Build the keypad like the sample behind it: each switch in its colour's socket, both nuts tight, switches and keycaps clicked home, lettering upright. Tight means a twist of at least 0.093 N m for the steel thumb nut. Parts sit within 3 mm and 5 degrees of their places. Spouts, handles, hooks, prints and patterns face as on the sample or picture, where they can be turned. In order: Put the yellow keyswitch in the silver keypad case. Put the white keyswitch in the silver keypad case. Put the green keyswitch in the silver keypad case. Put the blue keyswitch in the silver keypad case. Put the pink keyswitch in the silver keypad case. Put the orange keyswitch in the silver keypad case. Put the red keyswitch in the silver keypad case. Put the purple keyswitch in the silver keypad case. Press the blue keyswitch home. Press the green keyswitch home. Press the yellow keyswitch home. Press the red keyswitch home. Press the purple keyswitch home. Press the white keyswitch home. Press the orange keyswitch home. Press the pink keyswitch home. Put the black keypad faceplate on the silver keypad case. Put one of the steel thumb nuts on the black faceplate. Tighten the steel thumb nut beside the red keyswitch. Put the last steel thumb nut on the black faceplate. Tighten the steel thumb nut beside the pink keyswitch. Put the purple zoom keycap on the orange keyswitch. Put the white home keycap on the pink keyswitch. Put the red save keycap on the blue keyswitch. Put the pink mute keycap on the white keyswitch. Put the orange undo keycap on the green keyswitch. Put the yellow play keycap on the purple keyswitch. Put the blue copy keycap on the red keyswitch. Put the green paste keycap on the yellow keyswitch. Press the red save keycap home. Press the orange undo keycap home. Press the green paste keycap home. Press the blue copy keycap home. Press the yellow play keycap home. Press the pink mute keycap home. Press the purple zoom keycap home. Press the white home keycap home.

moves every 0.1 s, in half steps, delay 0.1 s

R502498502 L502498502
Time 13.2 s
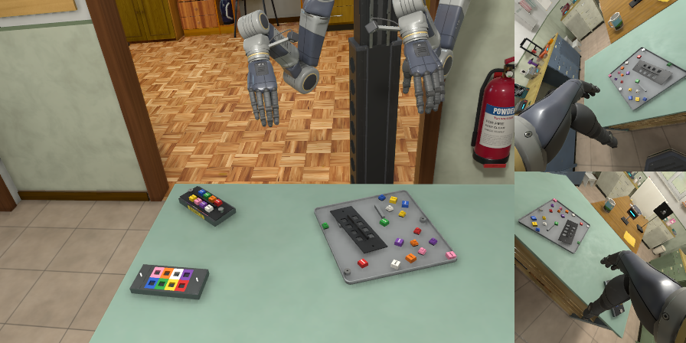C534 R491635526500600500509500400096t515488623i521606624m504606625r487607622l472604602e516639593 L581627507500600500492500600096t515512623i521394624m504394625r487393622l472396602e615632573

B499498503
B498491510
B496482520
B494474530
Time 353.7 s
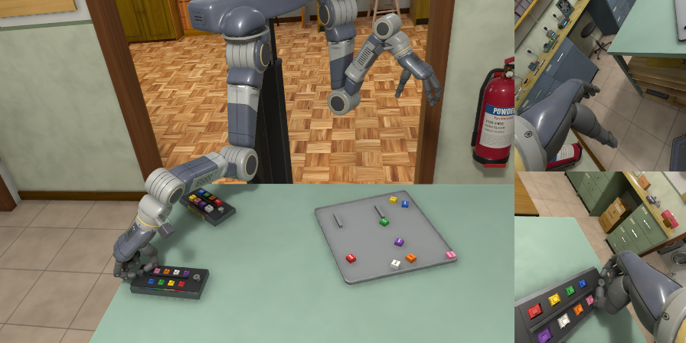C534 R405687433500600500407500462011t513528607i517564609m506545564r490541557l479540552e463663509 L602658569500600500427500569096t515512623i521394624m504394625r487393622l472396602e553673610

R500490502m500499507r500500505l500499506
R504478504t502500500m500500506r500500503
R526460504500498500500r500501504
R553448506500494500500t501500500i500499500l500500502
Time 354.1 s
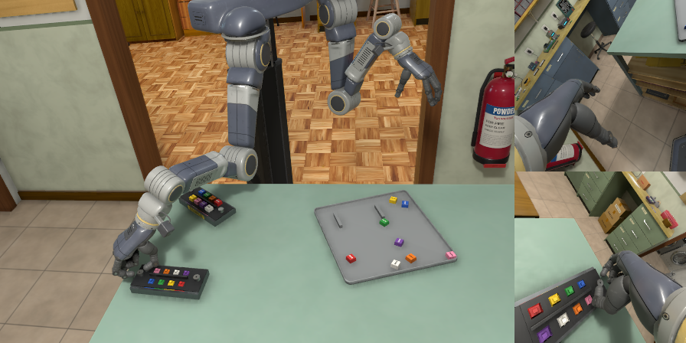C534 R407682434500600500408500462010t517529606i518565608m506543573r490540562l478539558e464663508 L602658569500600500427500569096t515512623i521394624m504394625r487393622l472396602e553673610

R585460508500490500500m500500501r500500503
R609480511500488500500m500500501
R621492510500488500500r500499501l501500501
R625496511502488500500r500500501
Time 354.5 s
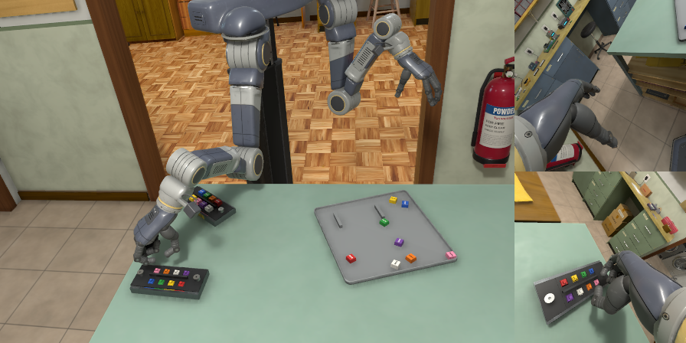C534 R426677435500600499411499455010t517529606i518564608m506543574r490540565l478539559e471666513 L602658569500600500427500568096t515512623i521394624m504394625r487393622l472396602e553673610

R625498511502486500500e524514524
R625500511500486498500e520510523
R625500511500488498500
R625498509500488498500
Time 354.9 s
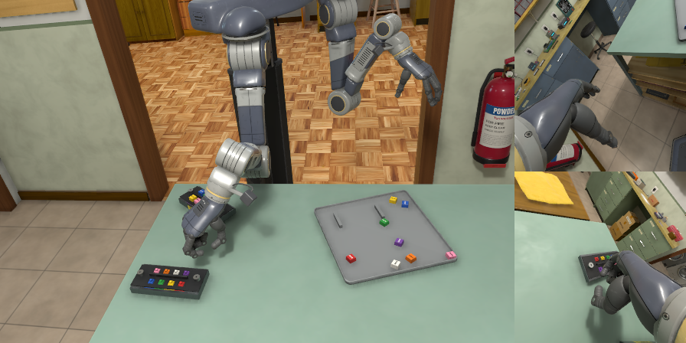C534 R454677438500600500416499446010t517529606i518564608m506543574r490540566l479539560e476669518 L602658569500600500427500569096t515512623i521394624m504394625r487393622l472396602e553673610

R625498509500486500500
R625500511502486500500
R625500511502486498500
R623498510500486498500
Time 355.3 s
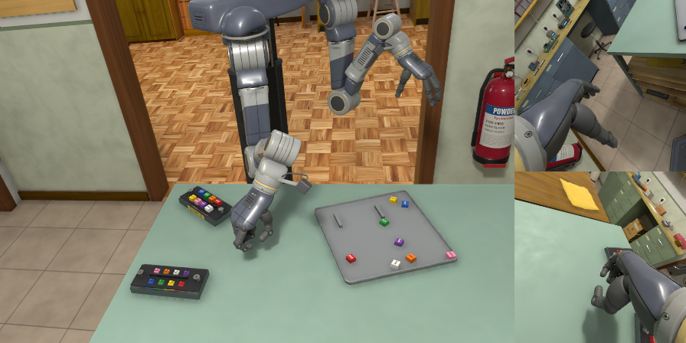C534 R486677440500600500422500437010t517529606i518564608m506543574r490540566l479539560e482669518 L602658569500600500427500569096t515512623i521394624m504394625r487393622l472396602e553673610

R623498510500486500500
R623498512500486500500
R623498512500488498500
R623498510500488498500
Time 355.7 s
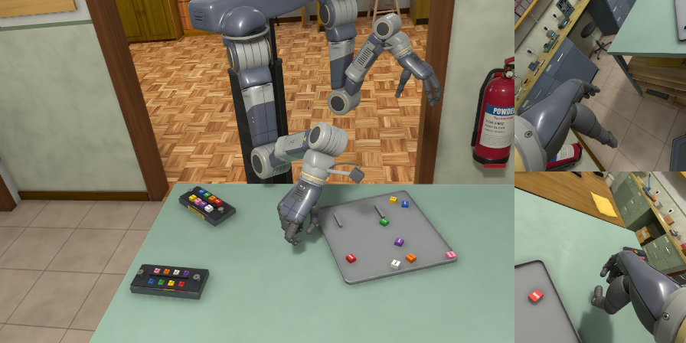C534 R513677442499600500429499429010t517529606i518564608m506543574r490540566l479539560e490666513 L602658569500600500427500569096t515512623i521394624m504394625r487393622l472396602e553673610

R623498510500486498500e546476467
R623500512500486498500e550472469
R623502510500486500500
R619506510500486500500
